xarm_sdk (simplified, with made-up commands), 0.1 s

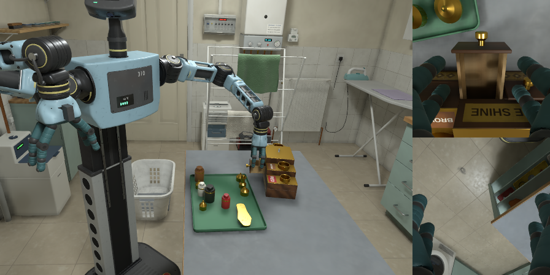R 328 -372 393, 0 0 -100, 0 100 0, 112, tips 19 -66 131, 19 66 131, -19 66 131, -19 -66 131. L 441 411 90, 0 0 -100, -52 86 0, 76, tips 19 46 131, 19 -46 131, -19 -46 131, -19 46 131. Base. Camera 936 -655 707, -54 74 -41, 80 60 4
right.set_servo_cartesian([327.7, -371.9, 392.8, 179.9, -0.2, -180.0])
right.set_gripper_position(850)
right.move_thumb(18.6, -65.8, 131.2)
right.move_index(18.6, 65.7, 131.2)
right.move_middle(-18.6, 65.7, 131.2)
right.move_ring(-18.6, -65.7, 131.2)
left.set_servo_cartesian([440.6, 410.6, 89.9, 179.9, 0.2, -149.0])
left.set_gripper_position(579)
left.move_thumb(18.9, 46.2, 130.9)
left.move_index(18.6, -46.1, 131.2)
left.move_middle(-18.6, -45.8, 131.3)
left.move_ring(-18.6, 45.7, 131.2)
base.move(0.0, 0.0, 0.0)

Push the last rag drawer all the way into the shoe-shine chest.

right.set_servo_cartesian([327.2, -371.9, 393.0, 179.9, -0.1, -180.0])
left.set_servo_cartesian([410.8, 375.3, 107.4, 179.9, 0.1, -148.9])
left.set_gripper_position(583)
left.move_thumb(18.8, 46.6, 130.8)
left.move_index(18.6, -46.6, 131.1)
left.move_middle(-18.6, -46.2, 131.2)
left.move_ring(-18.6, 46.7, 131.1)
